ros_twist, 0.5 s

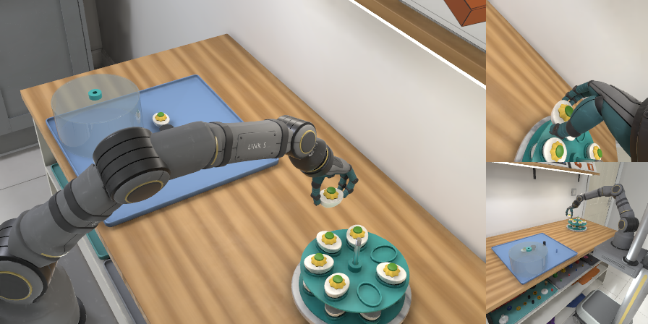R 630 -34 154, -1 0 -100, 100 -3 -1, 44, tips 12 10 105, 20 67 105, 5 67 105. Base. Camera 12 -769 1021, 38 67 -64, 87 -50 0

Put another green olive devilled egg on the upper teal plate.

twist: {linear: {x: 0.072, y: -0.184, z: -0.054}, angular: {x: 0.00, y: -0.01, z: -0.01}}
gripper: {position: 0.041}
thumb: {thumb_x: 0.000, thumb_y: 0.000, thumb_z: 0.000}
index: {index_x: 0.000, index_y: 0.000, index_z: 0.000}
middle: {middle_x: 0.000, middle_y: 0.000, middle_z: 0.000}
cmd_vel: {linear: {x: 0.000, y: 0.000}, angular: {z: 0.000}}
